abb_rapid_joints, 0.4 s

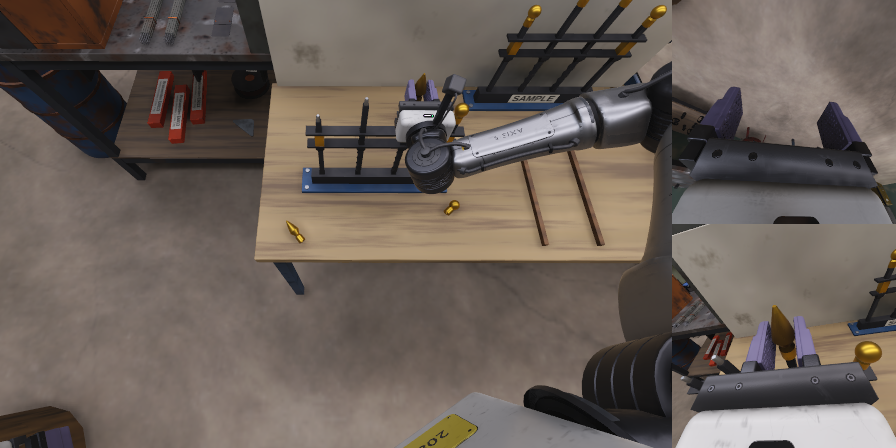R joints 81 64 -115 122 -18 -93 -64, 527 -396 348, 86 -50 -6, -50 -86 -1, 26. L joints -23 59 18 126 62 -100 23, 306 459 237, 0 0 -100, 0 -100 0, 94. Torso joints 472. Base. Head -30 69. Camera 210 -29 816, 32 -18 -93, -50 -87 0
T_ROB_R: MoveAbsJ [80.6,63.8,-114.8,122.5,-17.7,-92.8,-63.9], vmax, fine, tool0;
T_ROB_R: g_MoveTo 25.6;
T_ROB_L: MoveAbsJ [-23.3,59.4,17.6,126.2,62.3,-99.5,22.9], vmax, fine, tool0;
T_ROB_L: g_MoveTo 94.0;
Set_torso [472.2];
Set_base [0.0,0.0,0.0];
Set_head [-29.9,68.5];

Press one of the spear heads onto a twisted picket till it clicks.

T_ROB_R: MoveAbsJ [81.9,65.0,-114.0,123.2,-14.9,-91.0,-65.9], vmax, fine, tool0;
T_ROB_R: g_MoveTo 0.1;
T_ROB_L: MoveAbsJ [-23.0,59.5,17.5,126.3,62.5,-99.6,23.1], vmax, fine, tool0;
Set_base [0.1,-0.1,0.0];
